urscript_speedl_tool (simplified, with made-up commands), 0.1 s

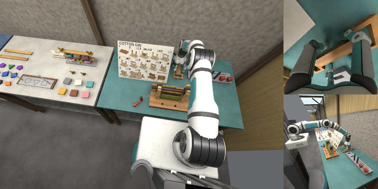R 316 907 711, 0 100 0, 99 0 -16, 85, tips 0 -20 147, 51 -17 147, 38 53 147, -39 53 146, -51 -16 147. Base. Camera 1723, 0 90 43, 100 0 0

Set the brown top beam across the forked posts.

speedl(in_tool([0.000, 0.000, 0.000, 0.00, 0.00, 0.00]), a=5)
rq_move(139)
set_thumb([0.000, 0.077, 0.000])
set_index([0.000, 0.000, 0.000])
set_middle([-0.073, -0.102, 0.000])
set_ring([0.071, -0.100, 0.001])
set_little([0.000, 0.000, 0.000])
set_base([0.000, 0.000, 0.00])
